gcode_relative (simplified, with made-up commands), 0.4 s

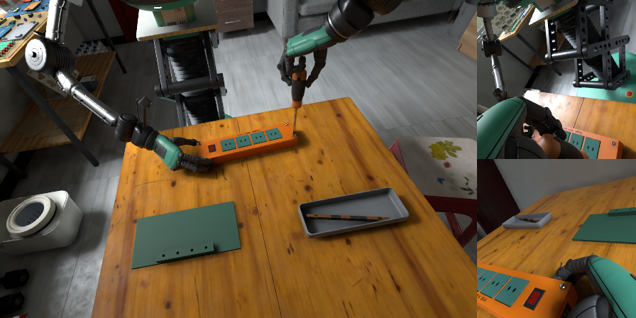R 475 31 705, -24 80 -55, 96 27 -1, 68, tips 15 7 125, 24 91 125, 6 90 125, -10 43 56, -22 42 51. L 480 304 900, 2 -7 -100, 63 77 -4, 23, tips 17 -29 124, 24 -65 125, 6 -68 126, -10 -43 56, -21 -38 54. Base. Camera 969 127 1237, -64 1 -77, 13 99 -10

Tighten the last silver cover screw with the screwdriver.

T1 G91 G1 X0.0 Y0.0 Z0.0 A0.0 B0.0 C0.0 S53.7
T2 G91 G1 X-3.2 Y-4.7 Z-0.5 A0.4 B0.0 C47.5 S8.1
